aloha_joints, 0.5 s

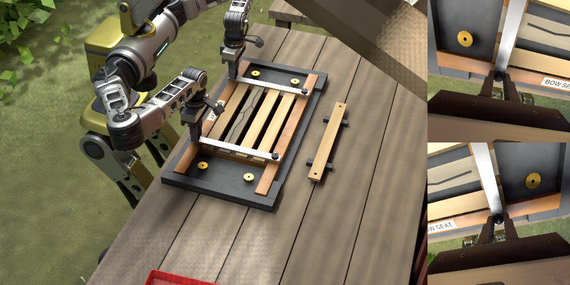R joints 109 56 -98 136 -77 87 -100, 296 -176 916, 0 0 -100, -1 -100 0, 21. L joints 104 53 -93 135 102 -90 82, 297 163 915, 0 0 -100, 0 -100 0, 21. Torso joints 322. Base. Camera 864 -1477 2130, -27 70 -66, 93 36 -1
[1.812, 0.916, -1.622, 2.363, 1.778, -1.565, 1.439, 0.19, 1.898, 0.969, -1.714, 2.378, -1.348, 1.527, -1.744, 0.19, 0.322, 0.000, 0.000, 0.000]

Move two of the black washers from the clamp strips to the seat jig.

[1.849, 0.917, -1.584, 2.343, 1.841, -1.601, 1.426, 0.00, 1.933, 0.968, -1.675, 2.354, -1.285, 1.566, -1.759, 0.00, 0.322, 0.000, 0.000, 0.000]
